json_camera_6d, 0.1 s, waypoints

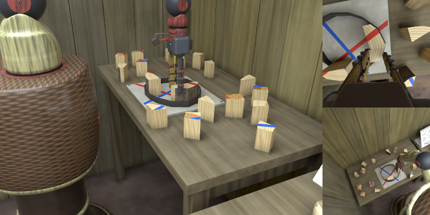R 58 -82 1080, 2 89 45, 29 42 -86, 38. Base. Camera 497, -1 -90 -44
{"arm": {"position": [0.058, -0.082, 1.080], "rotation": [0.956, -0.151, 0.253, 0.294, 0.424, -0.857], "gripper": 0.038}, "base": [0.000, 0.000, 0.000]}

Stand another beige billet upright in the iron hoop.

{"arm": {"position": [0.058, -0.081, 1.081], "rotation": [0.955, -0.146, 0.259, 0.297, 0.415, -0.860], "gripper": 0.048}, "base": [0.001, 0.000, 0.000]}
